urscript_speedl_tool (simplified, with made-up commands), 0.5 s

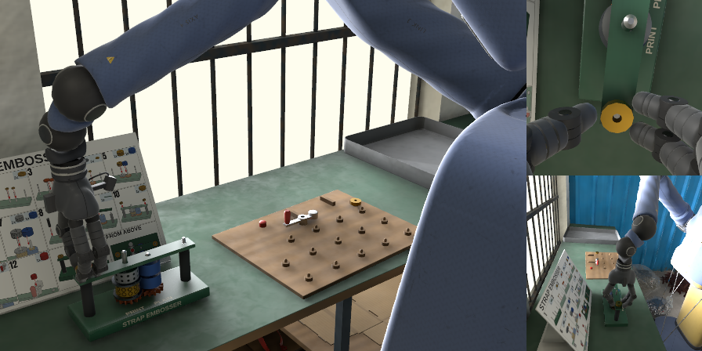R -336 627 1038, 1 100 0, 62 -1 -78, 30, tips 0 -27 176, 15 26 178, -15 26 178. Camera 1581, 0 40 92, 100 0 0

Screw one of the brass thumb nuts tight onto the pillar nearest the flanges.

speedl(in_tool([-0.003, 0.001, 0.000, 0.00, 0.00, -1.58]), a=5)
rq_move(204)
set_thumb([0.000, 0.000, 0.000])
set_index([0.000, 0.000, 0.000])
set_middle([0.000, 0.000, 0.000])
